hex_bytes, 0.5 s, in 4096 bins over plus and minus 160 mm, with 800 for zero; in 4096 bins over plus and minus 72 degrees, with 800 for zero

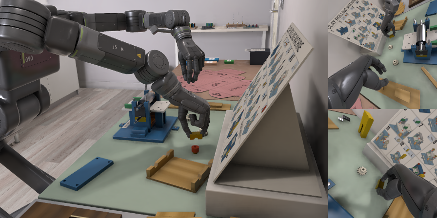R 71 359 778, 3 100 0, 100 -3 -3, 9, tips 15 29 124, 15 63 125, 6 44 66, -10 40 60, -20 37 56. L 73 279 1067, 0 100 0, -41 0 91, 19, tips 15 -30 125, 23 -64 126, 6 -64 126, -10 -40 66, -22 -39 60. Base. Camera 402, -2 34 94, 100 5 0

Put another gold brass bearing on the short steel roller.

74D4B280C8077FC94CFFF8008008008008008008008008008008008008008008008047FD7FE800800800CB1800800800800800800800800800800800800800800800800800800
